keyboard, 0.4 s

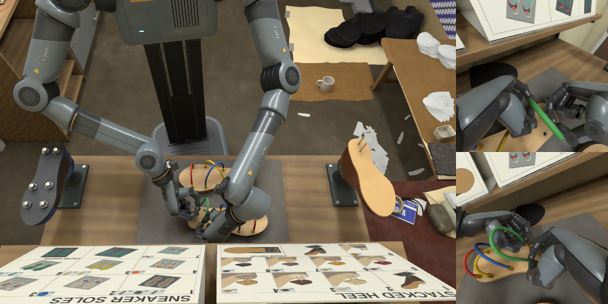R -65 932 322, 81 59 1, -25 36 -90, 0, tips 17 37 109, 24 51 110, 6 45 64, -14 43 56. L -53 933 274, -44 78 44, 38 -28 88, 0, tips 16 -37 108, 24 -51 109, 6 -44 68, -13 -41 61. Base. Camera 998, 2 87 49, 100 -3 0

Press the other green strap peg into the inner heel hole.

L> f9 w1 thumb 0 -2 -1 index 0 2 -1 middle 0 0 -2
